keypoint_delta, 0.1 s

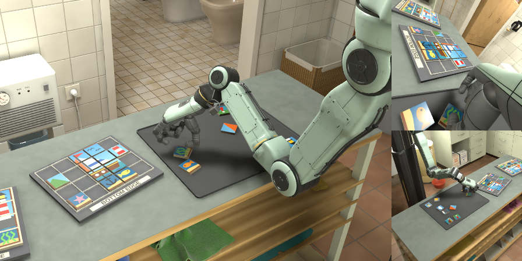R -25 854 1151, -2 99 -11, -99 -1 15, 30, tips 21 22 129, 22 90 131, 8 53 89, -13 49 80. Base. Camera 891, 2 57 82, 100 -4 0

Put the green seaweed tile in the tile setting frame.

R517513506494500498504500504t500501500i500500500m500500500r500500500 B500500500
